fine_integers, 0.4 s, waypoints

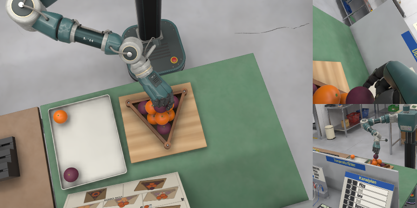R 583 -115 162, 40 -9 -91, 75 61 27, 30, tips 15 16 124, 15 76 125, 6 45 62, -10 42 56, -22 42 51. Base. Camera 813 -193 1100, -24 6 -97, 25 97 0
58260,-11470,16153,12258,24341,1481,3020,1528,1561,12422,1513,7623,12529,636,4538,6248,-1042,4228,5605,-2178,4150,5089,0,0,0

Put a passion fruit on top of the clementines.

58260,-11470,13953,12256,24331,1474,1445,1601,2745,12238,1626,6463,12348,639,4501,6286,-1018,4217,5615,-2137,4148,5087,-1,1,-1
